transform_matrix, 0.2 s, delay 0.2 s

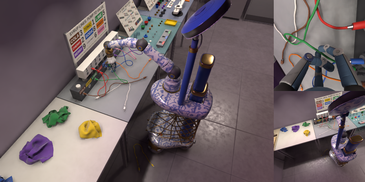R 606 39 920, -19 17 -97, 71 -65 -26, 15, tips 0 28 101, 9 0 144, -9 1 144. Base. Camera -143 1226 2169, 27 -62 -74, -92 -39 -1
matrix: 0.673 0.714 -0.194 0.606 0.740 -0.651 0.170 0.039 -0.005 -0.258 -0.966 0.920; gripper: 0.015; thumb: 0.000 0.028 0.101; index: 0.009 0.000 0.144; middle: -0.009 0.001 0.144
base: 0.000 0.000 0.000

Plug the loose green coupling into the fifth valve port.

matrix: 0.666 0.720 -0.195 0.588 0.746 -0.645 0.168 0.051 -0.005 -0.258 -0.966 0.948; gripper: 0.000; thumb: 0.000 0.027 0.101; index: -0.002 -0.002 0.138; middle: 0.002 -0.002 0.138
